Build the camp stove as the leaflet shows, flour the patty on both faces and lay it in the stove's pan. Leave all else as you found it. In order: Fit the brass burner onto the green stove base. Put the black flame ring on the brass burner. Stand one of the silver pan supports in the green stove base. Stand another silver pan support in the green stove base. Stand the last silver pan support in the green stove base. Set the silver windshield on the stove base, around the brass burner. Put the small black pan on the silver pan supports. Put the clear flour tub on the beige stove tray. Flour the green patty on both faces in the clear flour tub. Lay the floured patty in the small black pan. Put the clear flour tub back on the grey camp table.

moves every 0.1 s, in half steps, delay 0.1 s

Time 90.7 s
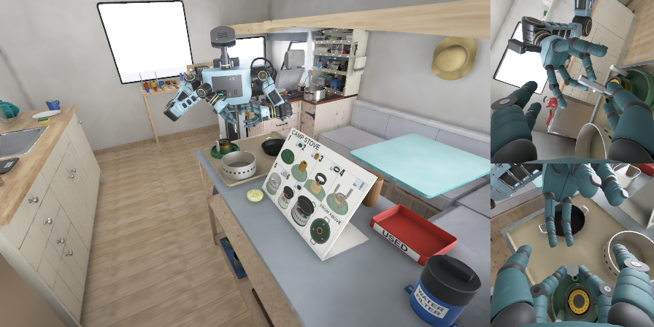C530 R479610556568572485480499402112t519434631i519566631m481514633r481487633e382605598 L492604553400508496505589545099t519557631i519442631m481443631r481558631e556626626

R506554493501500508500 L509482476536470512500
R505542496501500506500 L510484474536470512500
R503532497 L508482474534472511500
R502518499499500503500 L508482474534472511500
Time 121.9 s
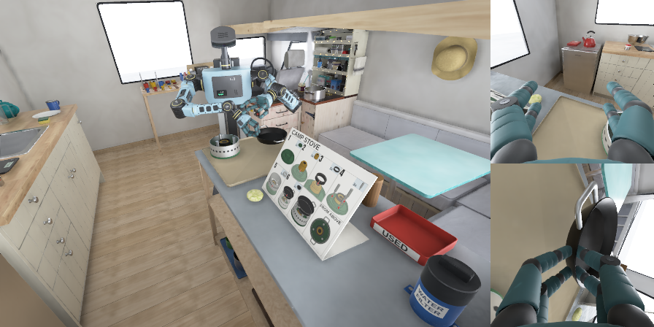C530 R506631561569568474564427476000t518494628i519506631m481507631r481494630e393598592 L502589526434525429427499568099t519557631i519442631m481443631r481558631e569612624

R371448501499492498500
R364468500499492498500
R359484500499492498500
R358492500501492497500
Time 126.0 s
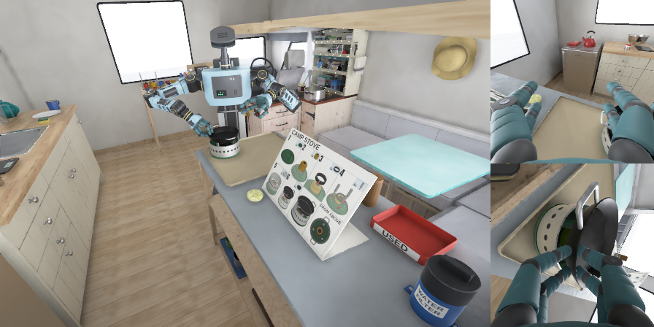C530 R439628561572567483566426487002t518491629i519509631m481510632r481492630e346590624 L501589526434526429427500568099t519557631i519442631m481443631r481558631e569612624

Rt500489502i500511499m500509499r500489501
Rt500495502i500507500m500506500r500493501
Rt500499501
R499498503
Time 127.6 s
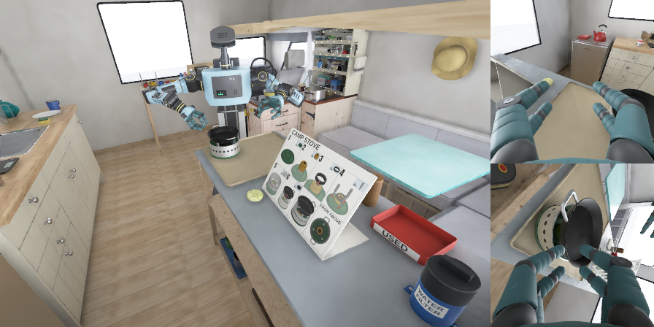C530 R432616561574565481561424477020t518482631i519519631m481519631r481482631e342585630 L522596536443531424419495559059t519535631i519461631m481462631r481540631e581609643

R503492481527536481500 L617540559514482496500t500488500i500512500m500512500r500488500e513494597
R503492483529536481500 L617540561514482496500t500494500i500512500m500512500r500488500e493518587
R502492484529536481500 L620540562514480498500t500495500i500511500m500506500r500489500e481534579
R503492483529534481500 L622542561514480498500t500497500i500506500m500506500r500494500e476536572
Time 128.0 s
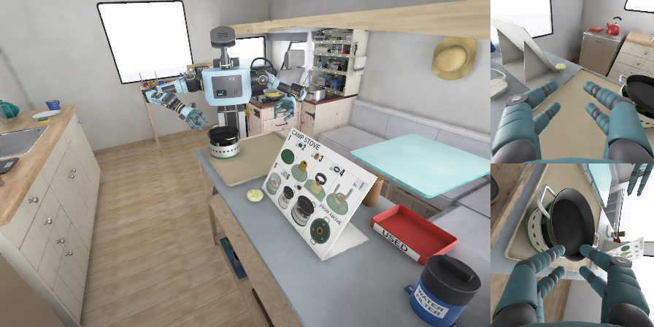C530 R432614558576560476546424454020t518482631i519519631m481519631r481482631e342584630 L542603545451537421414492550033t519522631i519473632m481475631r481527632e584607660

R503492481527534481500 L624542561514478498500t500497499i500504499m500504499r500496499e474532564
R503492481527536481500 L624542561514480498500t500492497i500511496m500513496r500489496e475526557
R503492481527536481500 L624542561514480498500t500499500i500502500m500501500r500498500e476520550
R503492483527536481500 L623542563514480498500e478516545
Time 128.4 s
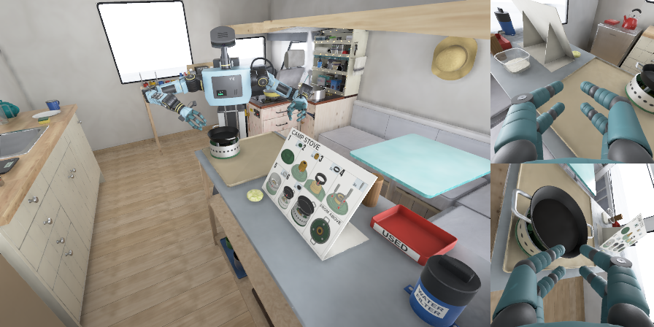C530 R433613554577556470526429434020t518482631i519519631m481519631r481482631e342584630 L562610555460544419409490539021t519518630i519481631m481482631r481519631e580613671

R503490483527536481500 L623544563514480498500e482510539
R503490483529536481500 L622544561513480499500e486506533
R503490483529534481500 L622542561513480499500t500501500r500501500
R503492483529534481500 L622542561514478498500i500499500
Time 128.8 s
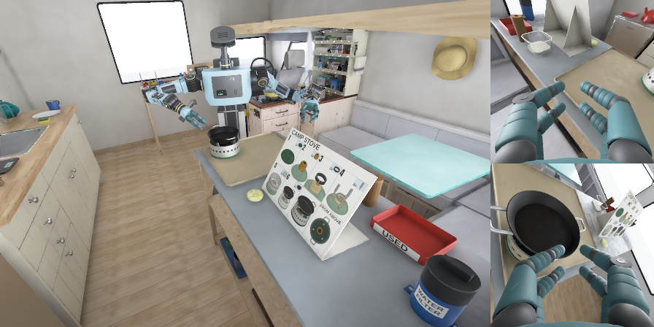C530 R433611551576553463503440420020t518482631i519519631m481519631r481482631e342584630 L583617565469550419405488528020t519518631i519482631m481482631r481519631e576615678

R503492483527536481500 L622542561514478498500
R503490483527536481500 L622542561514478498500
R503490483527536481500 L622542561514480498500
R503490483529536481500 L622542561514480498500
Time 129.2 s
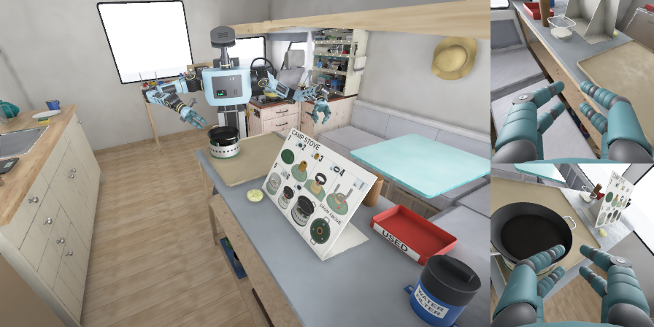C530 R434610548574551456480454413020t518482631i519519631m481519631r481482631e342584629 L603624574479556420402487516022t519519631i519481631m481481631r481519631e576615680

R503492481529536481500 L622542561514480498500
R503490481529536481500 L622544561514480498500e517476494
R503490481527536481500 L622542561513478499500e521472488
R502490484527536481500 L620542562513478499500e523470483
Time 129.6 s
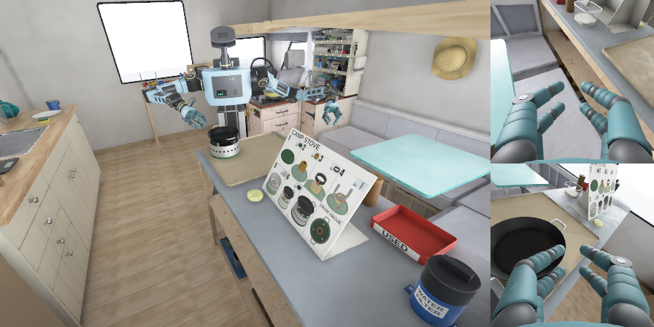C530 R435608544570551450458472414020t518482631i519519631m481519631r481482631e343583627 L624631584488562423401487505022t519519631i519481631m481481631r481519631e578613680

R502492484527534481500 L617540561514478496500
R502492484527532481500 L611540557514480496500
R502492486522528486500 L595534550512484497500
R500494489517522488500 L574526539508486499500
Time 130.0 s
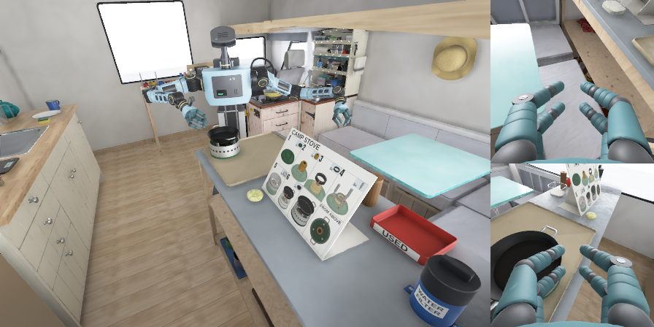C530 R435607541565552445440491421020t518482631i519519631m481519631r481482631e344583624 L644638594497567426401488493022t519519631i519481631m481481631r481519631e582608676

R499496494510514493500 L545514526
L522506514504494498500
hold
hold
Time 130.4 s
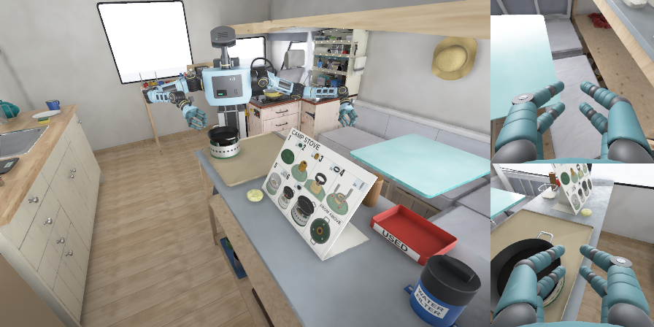C530 R436607539562553442432500427020t518482631i519519631m481519631r481482631e345583623 L654642598501570429402488487022t519519631i519481631m481481631r481519631e585604671

hold
R499498503
R499494503 L498494501
R499480503e500482500 L496480502e501480502
